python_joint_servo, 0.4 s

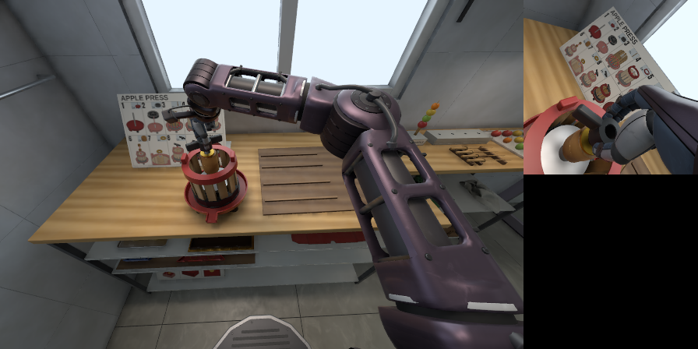R joints 106 4 -91 76 78 -67 49, 555 143 245, 0 2 -100, 88 47 1, 29, tips 13 17 105, 20 57 105, 6 59 105, -9 36 47, -18 35 42. Torso joints 603. Base. Camera 133 -4 527, 71 -3 -70, -4 -100 0
arm.servo_j([1.842, 0.074, -1.582, 1.329, 1.366, -1.173, 0.852])
arm.gripper.move(0.029)
arm.move_thumb(0.013, 0.017, 0.105)
arm.move_index(0.020, 0.057, 0.105)
arm.move_middle(0.006, 0.059, 0.105)
arm.move_ring(-0.009, 0.036, 0.047)
arm.move_little(-0.018, 0.035, 0.042)
torso.move(0.603)
base.move(0.000, 0.000, 0.000)

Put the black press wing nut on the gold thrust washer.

arm.servo_j([1.838, 0.073, -1.584, 1.332, 1.359, -1.170, 0.857])
arm.gripper.move(0.014)
arm.move_thumb(0.016, 0.037, 0.100)
arm.move_index(0.018, 0.048, 0.102)
arm.move_middle(0.005, 0.048, 0.101)
